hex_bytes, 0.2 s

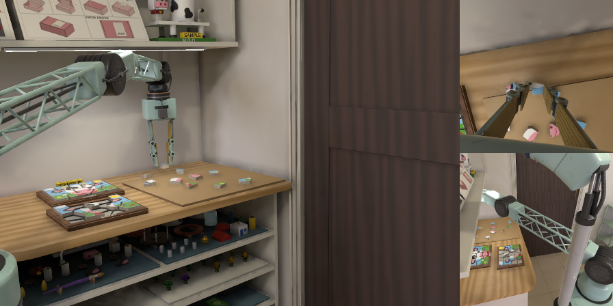R -277 361 1831, 1 100 1, 93 -1 37, 40. Base. Camera 425, -1 18 98, 100 3 0

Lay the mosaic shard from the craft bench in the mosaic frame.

71E94C7937FC7F8674D42800800800
